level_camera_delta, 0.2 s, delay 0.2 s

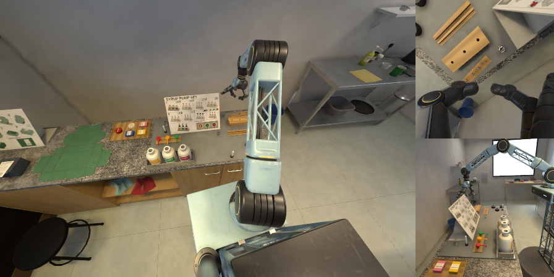R 241 730 931, 0 100 0, -83 0 56, 23, tips 0 -24 158, 30 125 157, 0 22 160, -30 125 157. Base. Camera 941, 0 81 58, 100 0 0

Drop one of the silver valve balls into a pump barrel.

R530587505500494500501t500499500i500500500m500500500r500500500 B500500500
